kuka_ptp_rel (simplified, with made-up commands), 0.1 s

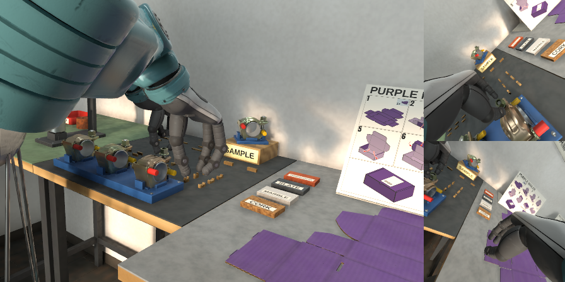R joints 40 53 -66 130 21 -74 63, 397 -180 147, 1 0 -100, 98 18 1, 16, tips 15 31 124, 21 62 125, 4 63 125. L joints 43 22 -72 106 7 -101 93, 433 95 102, 0 -1 -100, -90 -44 0, 14, tips 15 -26 124, 15 -67 126, 7 -43 74. Torso joints 401. Base. Camera 181 -684 335, 42 87 -25, 90 -42 6

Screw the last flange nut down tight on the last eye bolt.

R: PTP_REL {A1 -0.05, A2 0.02, A3 -0.01, A4 0.03, A5 -0.06, A6 0.02, A7 0.03}
R: GRIP(16.6)
L: PTP_REL {A1 -0.21, A2 -0.78, A3 0.34, A4 -0.80, A5 -0.35, A6 -1.09, A7 1.17}
